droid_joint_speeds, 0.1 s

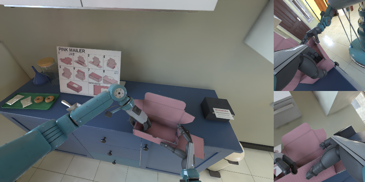R joints -22 -2 -9 105 163 -18 -99, 410 -99 853, 68 72 -13, 72 -62 31, 96, tips 15 -10 124, 21 103 125, 3 102 126. L joints 46 22 -47 90 74 -81 -56, 436 55 834, 0 -1 -100, 20 98 -1, 37, tips 15 -22 124, 21 -73 125, 4 -74 125. Torso joints 302. Base. Head 10 44. Camera 150 15 1361, 71 13 -69, 18 -98 0

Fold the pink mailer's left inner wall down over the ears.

[0.00, 0.01, 0.01, 0.00, 0.01, 0.00, 0.01, 0.14, 0.000, 0.000, 0.000, 0.000, 0.000, 0.000, 0.000, 0.000, 0.000, -0.02, -0.01, -0.06, -0.04, -0.13, 0.04, 0.01, 0.72, 0.000, 0.000, 0.000, 0.000, 0.000, 0.000, 0.000, 0.000, 0.000, 0.000, 0.000, 0.000, 0.00, 0.00, 0.00]
